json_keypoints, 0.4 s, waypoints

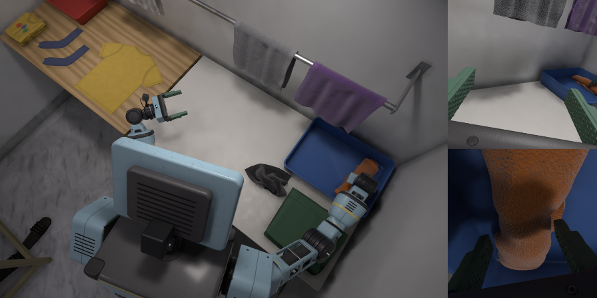R 590 -643 62, 36 -24 -90, 21 96 -17, 69. L 623 225 297, 58 -81 -1, -81 -58 0, 101. Base. Camera 144 -179 1267, 32 15 -94, 32 -95 -5
{"right": {"points": [546.9, -614.2, 170.3, 580.8, -685.5, 69.6, 599.6, -600.2, 54.6]}, "left": {"points": [552.9, 322.1, 298.1, 573.9, 189.5, 297.4, 671.9, 259.9, 296.9]}, "base": [0.0, 0.0, 0.000]}

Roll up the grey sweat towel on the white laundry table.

{"right": {"points": [539.9, -607.5, 199.9, 573.8, -678.7, 99.1, 592.5, -593.4, 84.1]}, "left": {"points": [552.8, 321.8, 297.6, 573.9, 189.2, 296.9, 671.8, 259.6, 296.3]}}
